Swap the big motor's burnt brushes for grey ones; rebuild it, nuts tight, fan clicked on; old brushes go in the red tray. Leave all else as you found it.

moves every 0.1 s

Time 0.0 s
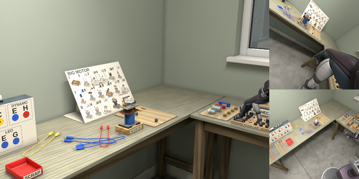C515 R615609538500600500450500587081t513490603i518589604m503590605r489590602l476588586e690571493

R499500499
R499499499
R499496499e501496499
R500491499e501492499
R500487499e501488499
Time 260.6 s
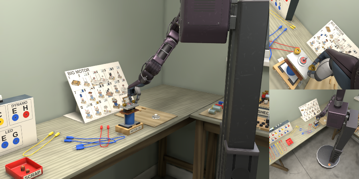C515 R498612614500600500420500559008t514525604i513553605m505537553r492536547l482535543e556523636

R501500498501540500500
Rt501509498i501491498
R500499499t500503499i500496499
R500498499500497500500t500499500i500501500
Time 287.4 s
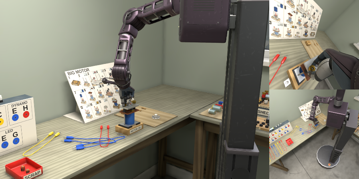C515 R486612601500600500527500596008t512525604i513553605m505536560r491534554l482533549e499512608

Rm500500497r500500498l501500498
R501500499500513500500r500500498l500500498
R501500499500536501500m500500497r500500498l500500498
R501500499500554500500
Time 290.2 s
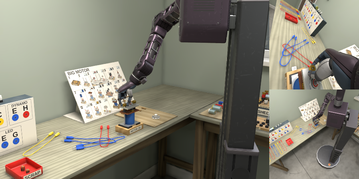C515 R487612600500600500400500504007t512525604i513553605m505538552r492536547l482535543e535516634

R499500499500534500500t504511497i502488496
R500500499500534500500t504510497i501490497l500501500
R500500499500534500500t504508498i501492498e490513490
R500500499501532500500t504505499i500495499m500500501
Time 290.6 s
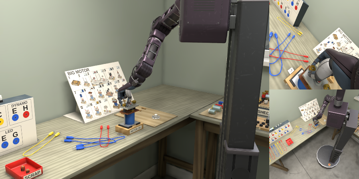C515 R486612600500600499414500550008t512525604i513553605m505538552r492536547l481535543e533521631

R500499499501520500500t504507498i501493498l501500501
R500500499501508500500t503509498i501491498
R501500500t501506499i501492498
Rt500507498i501491497
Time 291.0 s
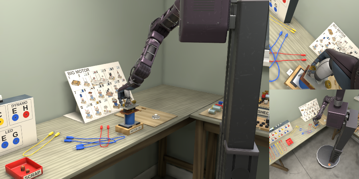C515 R486612600500600500421500561007t515526604i513552605m505537553r492536547l482535543e531524629

R501500500500500500500t500509497i501490496
R501499500t500505499i500495499
Rt500500501i500500501
R501497501500492500500t500498500i500502500
R501496501500479500500t500496500i500504500
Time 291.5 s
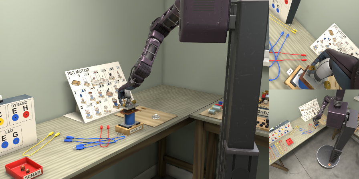C515 R486612600500600500419500558009t515524605i513554606m505538553r492536547l482535543e531523630

R501496501500469500500t500496499e510484512
R502498500500466500500i500503500e509484511
R501501500500466500500t498505500i500494500m500499509r500497508l500497507
R500502499500466500500t498504501i500494500
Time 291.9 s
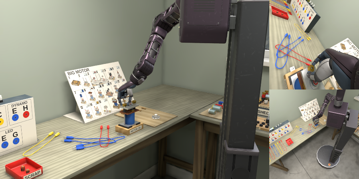C515 R487611601500600500401500510010t514523604i513555606m505536558r492534552l482533547e535517634

R501502499500473500500i500494500
R501501499500486500500t500501500i501496499
Rt500506498i501492497l500501499
Rt500510497i502487496m500500497r500500498l501500498
Rt500512496i502486495l501500498
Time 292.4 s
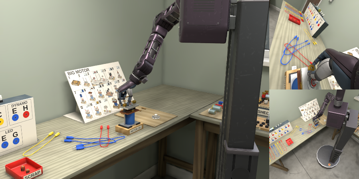C515 R487612601500600500400500492008t513525604i513553606m505537562r492533555l482533549e537515635

R501500498500502500500t501513496i503485495r500500497l501500498
R501500498500513500500t501511497i502486496m500500497l501500498e497502498
R501499498500525500500t502513496i503485495r500500498
R501499498500532500500i502484494m500500497r500500498l500500498
